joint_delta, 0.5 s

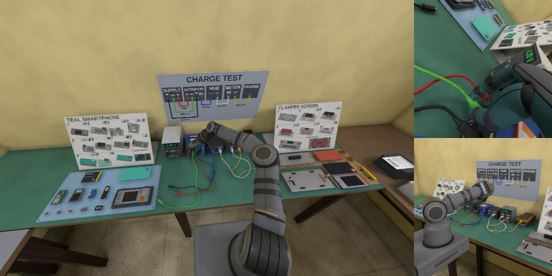R joints -153 -74 -114 69 -24 55 -76, 560 181 47, 4 9 -100, -2 100 9, 5, tips 13 29 104, 23 46 106, 1 47 105. Torso joints 513. Base. Head -6 44. Camera 21 151 689, 72 -7 -70, -10 -99 0

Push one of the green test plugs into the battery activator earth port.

R502499501496499502498495t502524489i495488495m502490495 B500500500
